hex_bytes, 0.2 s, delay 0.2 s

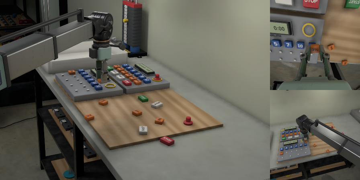R -119 527 1480, 0 100 0, 55 0 -84, 26. Base. Camera 618, 1 36 93, 100 -3 0

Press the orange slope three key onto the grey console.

78F5D37FD80B7E9854FF9800800800
